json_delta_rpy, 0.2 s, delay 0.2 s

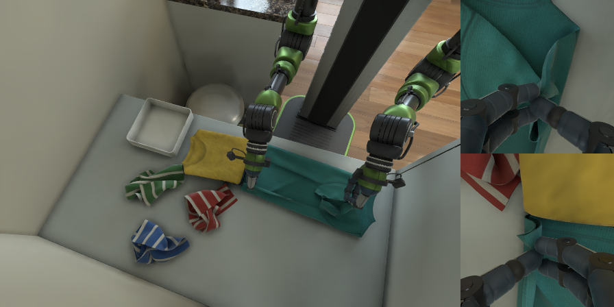R 625 -171 43, 32 8 -94, -91 -25 -33, 0, tips 0 -5 141, 12 7 144, -12 7 144. L 562 123 91, 33 3 -94, 93 17 33, 0, tips 0 2 140, 12 -7 145, -12 -5 144. Base. Camera 829 -109 831, -32 -20 -93, -43 90 -5

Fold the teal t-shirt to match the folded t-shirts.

{"right": {"position": {"x": -2.5, "y": -0.7, "z": -3.6}, "rotation": {"roll": 0.4, "pitch": -1.8, "yaw": -0.7}}, "left": {"position": {"x": -10.0, "y": -0.4, "z": -11.8}, "rotation": {"roll": 0.5, "pitch": -1.7, "yaw": -1.7}}}
